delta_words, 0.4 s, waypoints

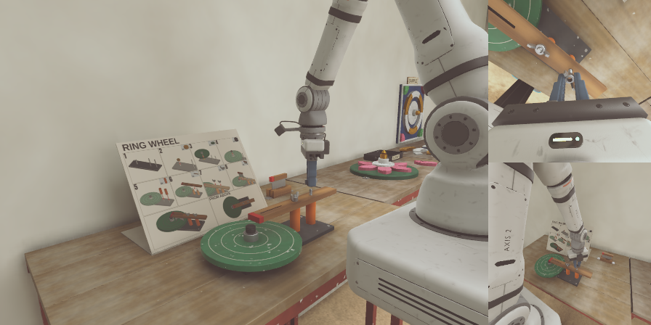R 180 232 836, 0 100 0, 7 0 100, 16. Base. Camera 370, -1 20 98, 100 3 0

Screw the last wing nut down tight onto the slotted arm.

R down 3 away 1 tipaway 0 close 16
